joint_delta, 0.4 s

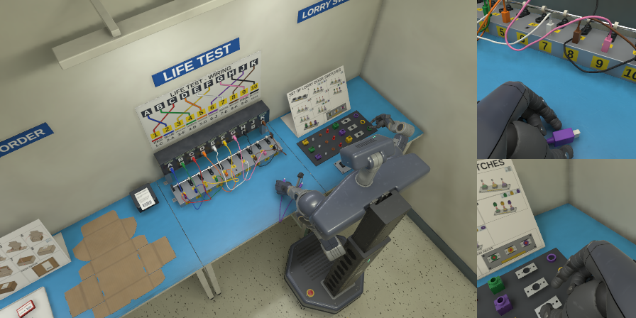R joints 80 23 -17 104 45 -87 16, 395 -504 177, 49 41 -77, 64 -77 0, 12, tips 15 28 124, 15 66 125, 6 44 74, -10 40 67, -21 39 60. L joints 33 -28 -45 107 -37 -36 77, 426 73 14, 45 -46 -77, -71 -70 0, 11, tips 16 -28 124, 15 -66 125, 7 -43 74, -10 -40 66, -22 -40 59. Torso joints 601. Base. Camera -358 752 1855, 48 -25 -84, -52 -85 -5

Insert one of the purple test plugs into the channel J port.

R500500500500500500500501t500500500i499500500m500499500r500500500l501500499 L500500500500499500500489t499492500i501508500m500500500r500500500l500500500 B500500500
